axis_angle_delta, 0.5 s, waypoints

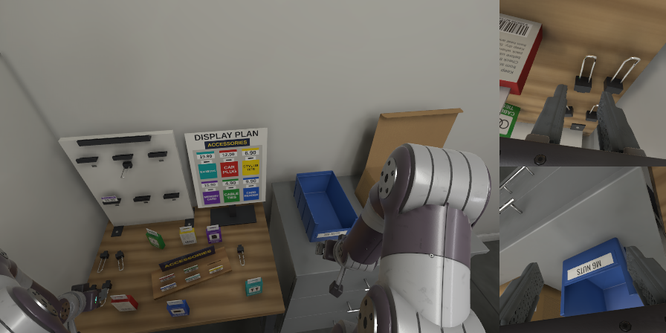R 338 -311 975, 43 -19 -88, 40 92 0, 94. L 390 435 813, 51 3 -86, -1 100 3, 36. Base. Camera 24 -10 1653, 73 -10 -68, -14 -99 0

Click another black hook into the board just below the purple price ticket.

right position: 0.0 -0.1 0.0; rotation: 0.00 0.90 -0.43 0.1
left position: -1.0 0.3 -1.4; rotation: -0.82 0.40 -0.41 2.3
base: 0.0 0.0 0.0
